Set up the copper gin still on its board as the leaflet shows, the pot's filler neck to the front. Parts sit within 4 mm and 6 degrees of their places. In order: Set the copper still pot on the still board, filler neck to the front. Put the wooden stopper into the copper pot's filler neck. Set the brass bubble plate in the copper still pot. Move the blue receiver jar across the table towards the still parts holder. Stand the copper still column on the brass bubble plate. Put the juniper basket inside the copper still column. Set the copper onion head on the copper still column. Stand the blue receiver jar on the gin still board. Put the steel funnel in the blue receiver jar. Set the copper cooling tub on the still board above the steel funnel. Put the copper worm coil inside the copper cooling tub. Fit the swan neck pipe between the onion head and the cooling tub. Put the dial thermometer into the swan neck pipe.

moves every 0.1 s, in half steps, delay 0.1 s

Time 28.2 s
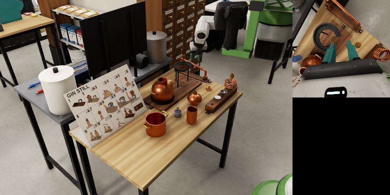C534 R571674614497591542600500508037e652609570

B497484500
B498492500
hold
hold
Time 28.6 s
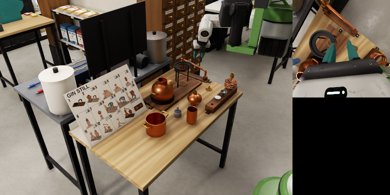C534 R575674620497591542600500508037e657609576

hold
hold
R503500499
R512500492500498500500
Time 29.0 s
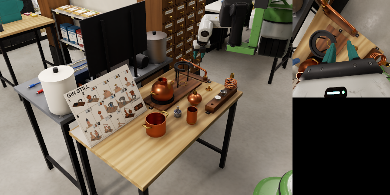C534 R576674619497591542600500508037e657609576

R524502481500494500500
R539514470500490500500
R552530460500484500500
R555552457500480500500
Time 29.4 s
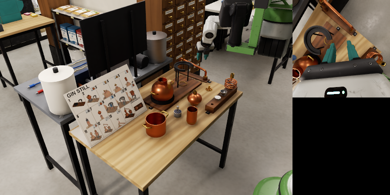C534 R582676615495591542599500513037e663609573

R552568458500478500500
R544582463500476500500
R540586468500476500500
R534586472500478500500
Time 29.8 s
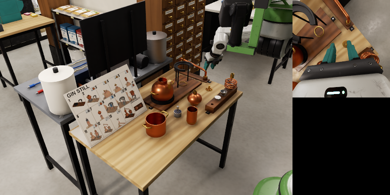C534 R592691607488590541596500529037e676615565

R528580477498480499500
R519566484498486499500
R514550492500492500500
R507534498500496500500
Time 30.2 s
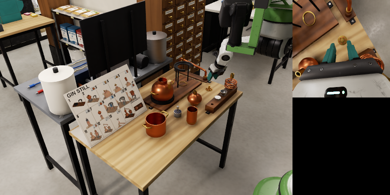C534 R597707603483591538591500541037e681623559

R502526501
R499514502
hold
hold
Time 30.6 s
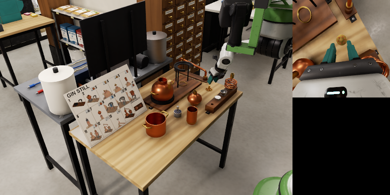C534 R597711603483591538591500542037e681626558

R500500500
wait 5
R502500501
hold
hold
hold
R498510506500502500500
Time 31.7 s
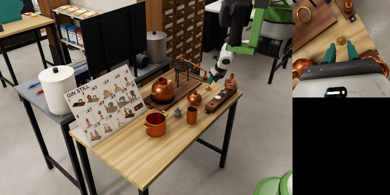C534 R598712603483591538591500542037e681626558

R494522510500504500495
R492534514
R492540516500502500493
R494538517
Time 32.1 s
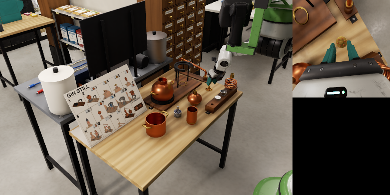C534 R597717605483591538592500540037e679629558

R493532512
R496522509
R497518507
R499510504
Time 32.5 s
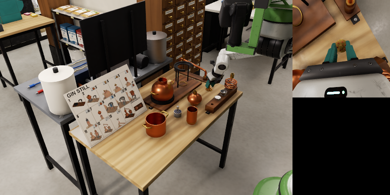C534 R595723608483591538592500540030e675633559

hold
hold
R500498500502500501470
hold
hold
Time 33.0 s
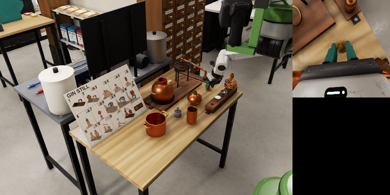C534 R595724608483591539592500540030e675634559

hold
R500500500
hold
hold
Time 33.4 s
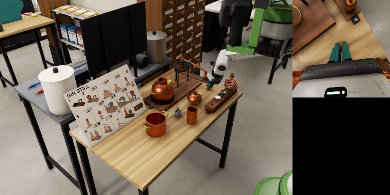C534 R595724608483590539592500540010e675634559

hold
R496486499
R488470498
R469450490500498500500
R449438483500494500500
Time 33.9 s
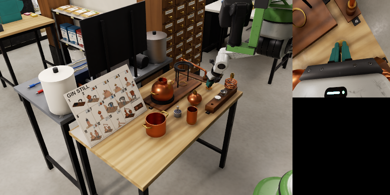C534 R594720608483590539592500540010e675633559

R434428477500490500500
R428426475498490499500e464462538
R424428475500490500500
R422430474500488500500
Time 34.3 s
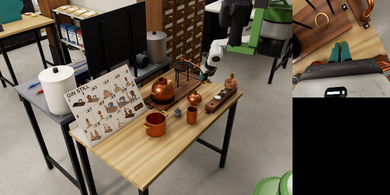C534 R580705603481591538589500546010e670627565

R418434473500488500500
R415438472500488500500
R411444470499488502500
R409448469499488502500
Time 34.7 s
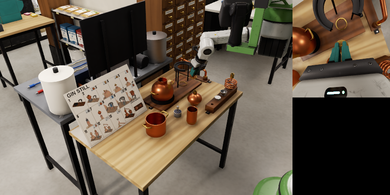C534 R562692597478591536585500553010e658621573

R407452469500486500500
R405458468500486500500
R403464467502488501500
R401472467502490501500
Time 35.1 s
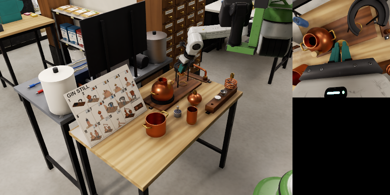C534 R543683591474591533579500561010e642617579

R400482466500490500500
R403492467500490500500
R419498471501492503500
R440504479501494503500
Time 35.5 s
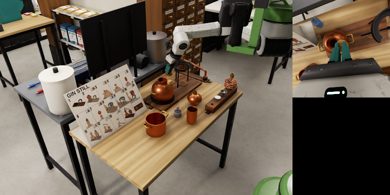C534 R522679584472591532575500567010e622616581

R464512488
R481516493500498500500
R493512497
hold
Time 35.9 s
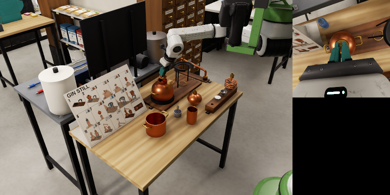C534 R516682582471590531573500568010e613617581

hold
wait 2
R500508500
R501516498500502500500
R499520497
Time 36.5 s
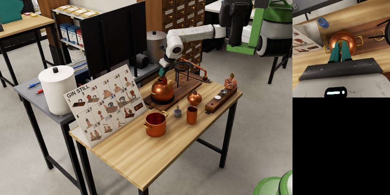C534 R515684581471590531573500568010e613618580

R498516499
R499518502
R502520501
R500520500
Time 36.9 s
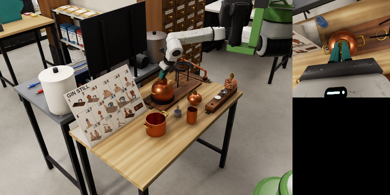C534 R515688581471590532574500568010e612620580

R500516500
hold
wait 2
R500500500500500500512
hold
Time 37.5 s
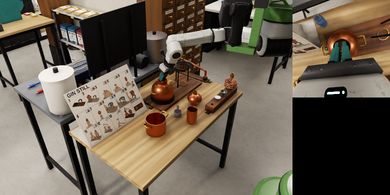C534 R515690581471590532574500568010e612622579

hold
hold
hold
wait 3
R507486494
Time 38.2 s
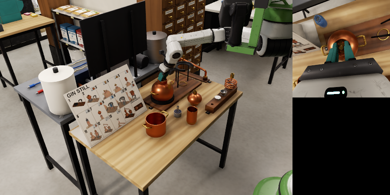C534 R515691581471590532574500568022e612622579

R508470490500500500503
R495456490500498500500
R473456492500494500513
R439476502501490503500
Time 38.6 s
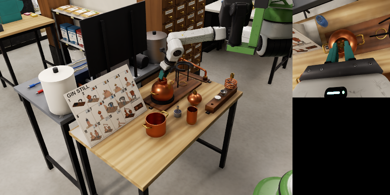C534 R515685580471590532573500568022e612620580

R413502516505486504517
R400528520504482506500
R400538520504480506509
R409548521504482506500
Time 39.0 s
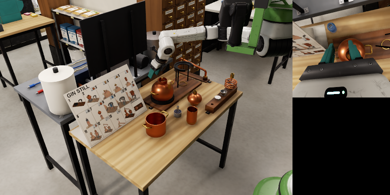C534 R499685582466589530566500575044e600619578

R419552516504484506504
R439548513504488506500
R458538510503492503500
R473528509
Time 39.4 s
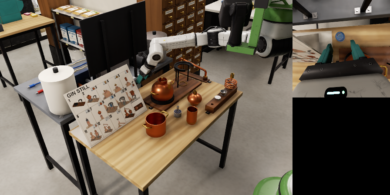C534 R483695586460587528558500582057e587625572

R483524506
R492514505
R497504501
hold
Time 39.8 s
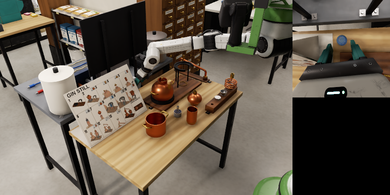C534 R479700587459587528556500583057e583628569

hold
hold
R494510504500500500497
R489522506500500500494
R484532509
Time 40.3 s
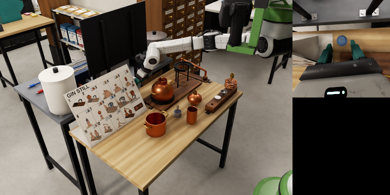C534 R478700587459587528556500583057e582628569

R482536513500500500492
R482534513
R488530510
R491524507
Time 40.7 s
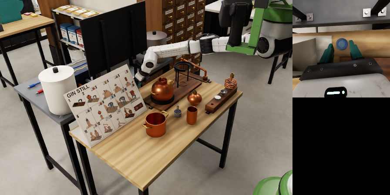C534 R474708590459587528556500583049e577632564

R492518505
hold
hold
hold
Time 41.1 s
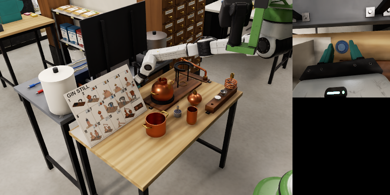C534 R473712591459587528556500583049e574634562

R500500500500500500460
R500500500500500500460
R500500500500500500460
R500498500500500500460
R500498500500500500461
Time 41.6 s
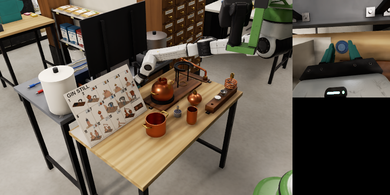C534 R473712591459587528556500583038e574634562

hold
hold
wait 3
R504482500
R513464501
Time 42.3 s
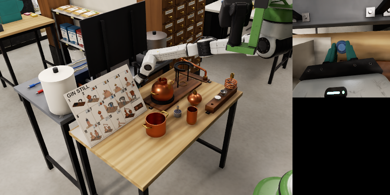C534 R473711591459587528556500583029e574634562

R532440501500504500500
R549422502500508500500
R561408502500512500500
R567406504500512500500
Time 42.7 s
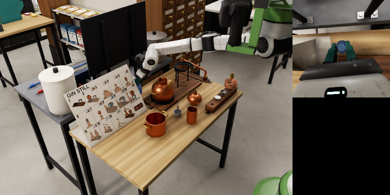C534 R479700591459587529558500581029e582628569

R570406503498512499500
R572406502498514499500
R576408503498516499500
R582414504500516500500
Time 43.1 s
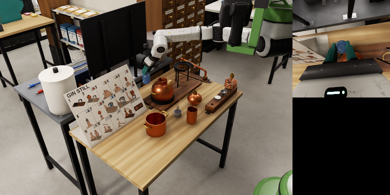C534 R493681592462587533566500575029e597618577

R590424505501516498500
R597434503499516497500
R604446503498516499500
R610460504500516500500
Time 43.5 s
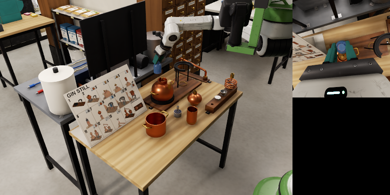C534 R514664593467587537575500566029e618607582

R614478503500516500500
R616492504498516499500
R616510504498516499500
R614526503499518497500
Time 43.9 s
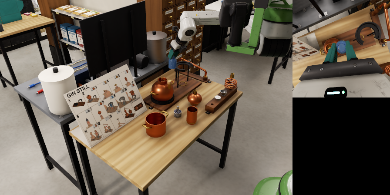C534 R534660593470586540581501559029e634605582

R608546503499518497500
R601558504500518500500
R593570503500516500500
R587578501500514500500
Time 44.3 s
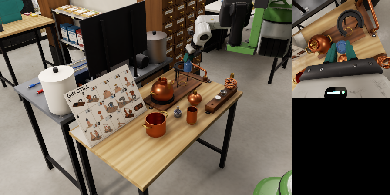C534 R557668594476587544588500548029e653609577

R579586500498514499500
R575590501498514499500
R570588501500512500500
R566584502500512500500
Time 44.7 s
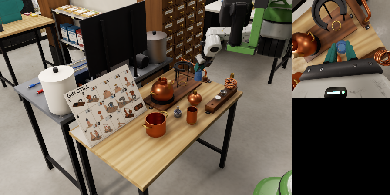C534 R574686594480587545592500539029e667619569

R553570501500510500500
R539556500501506498500e521520480
R523540500
R513530501
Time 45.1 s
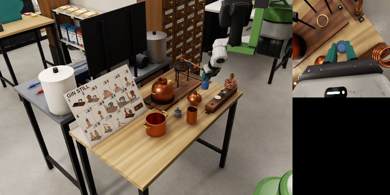C534 R585701595484587547595500533029e674626562

R504516500
hold
hold
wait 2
R500510500500502500500
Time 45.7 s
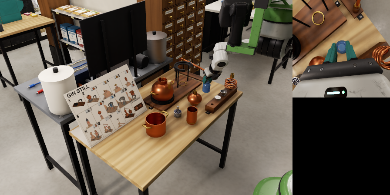C534 R587705595484587547595500533029e675628561

R500520500
R500522500
R501518498
R501516498
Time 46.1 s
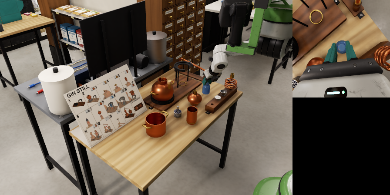C534 R587709595485587547595500532029e674630561

R500514500
R500508500
hold
hold
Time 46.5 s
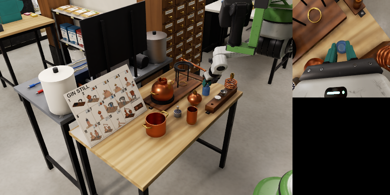C534 R587712595484587547595500532029e674632560

R500500500500500500510
R500500500500500500508
hold
hold
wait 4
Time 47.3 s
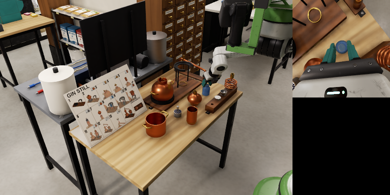C534 R587712595484587547595500532037e674632560

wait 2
R503488493
R505472482
R503458469
R497452456500498500508
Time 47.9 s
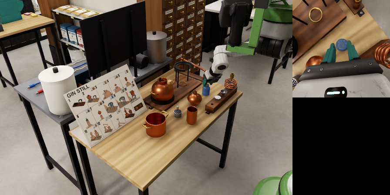C534 R587708592484587547595500532037e675631560

R482458435496494499500
R466470416494492498514
R455480404494490498500
R455482404493490497521e450520524
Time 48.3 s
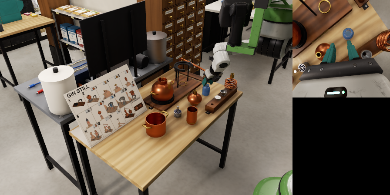C534 R583700578483588544593500536042e674630561

R455484404493490497500e441522527
R454486401491488496509
R454488401491488496500
R454490401491488495507
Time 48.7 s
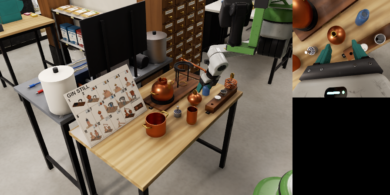C534 R573697557482591538590500543065e663635566

R454492401493488495500
R454494401493488497506e383516526
R456496402493490497500e362484537
R457498406493490495505e348470534
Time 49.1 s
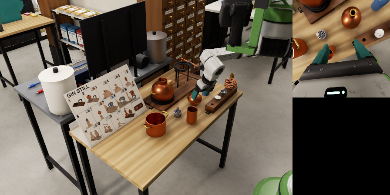C534 R564695537481593531586500551078e642642570

R464502422495492496500e369476518
R471506442496494499500e400484504
R481512465498496499500e438488500
R487516482e464492499
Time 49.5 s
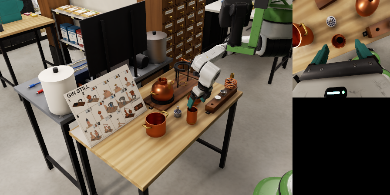C534 R557696522482594528583500555083e615637575

R493512495e485494501
hold
hold
hold
hold
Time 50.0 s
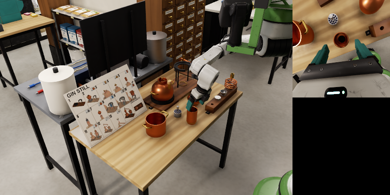C534 R555698521482594527583500555083e610636575

R497510503500500500497
R495524507500500500494
R494536510
R493542512498500499495
R491538512
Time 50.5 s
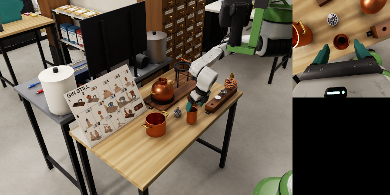C534 R555703522482594527583500555077e611637574

R492532510
R495526507
R498520506
R499510504
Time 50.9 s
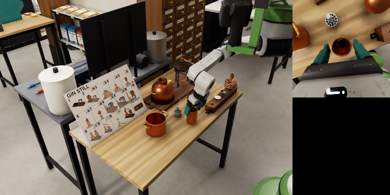C534 R553710524482595527583500555074e613639574

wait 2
R500500500500500500460
R500500500500500500460
R500500500500500500460
hold
